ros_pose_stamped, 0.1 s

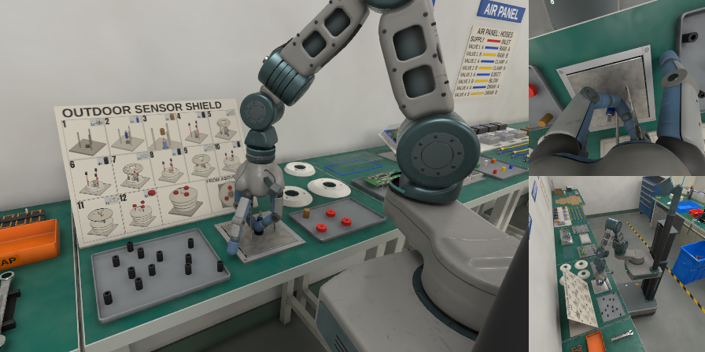R 423 184 31, 0 1 -100, 75 66 0, 0, tips 0 -4 152, 98 0 156, 0 5 152, -98 0 156. Base. Camera -135 396 411, 85 -34 -40, -35 -93 5
pose: {position: {x: 0.4228, y: 0.1839, z: 0.0312}, orientation: {x: -0.413, y: -0.911, z: -0.003, w: 0.002}}
gripper: {position: 0.0000}
thumb: {thumb_x: 0.0000, thumb_y: -0.0044, thumb_z: 0.1518}
index: {index_x: 0.0979, index_y: 0.0000, index_z: 0.1558}
middle: {middle_x: 0.0000, middle_y: 0.0052, middle_z: 0.1521}
ring: {ring_x: -0.0978, ring_y: 0.0000, ring_z: 0.1556}
base: {forward: 0.0000, left: 0.0000, turn_left: 0.000}

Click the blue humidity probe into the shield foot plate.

pose: {position: {x: 0.4277, y: 0.1774, z: 0.0271}, orientation: {x: -0.418, y: -0.909, z: -0.001, w: 0.000}}
thumb: {thumb_x: 0.0000, thumb_y: -0.0094, thumb_z: 0.1568}
index: {index_x: 0.1239, index_y: 0.0000, index_z: 0.1378}
middle: {middle_x: 0.0000, middle_y: 0.0102, middle_z: 0.1571}
ring: {ring_x: -0.1238, ring_y: 0.0000, ring_z: 0.1376}
